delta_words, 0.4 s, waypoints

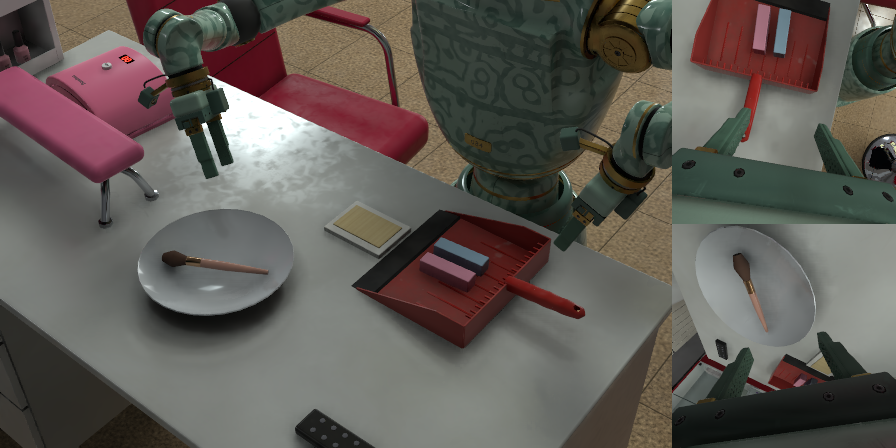R -224 906 1220, 27 86 -43, 14 40 90, 80. L 317 904 1042, -29 93 24, 64 0 77, 80. Camera 1849, -3 65 76, 100 4 0

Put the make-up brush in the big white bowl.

done
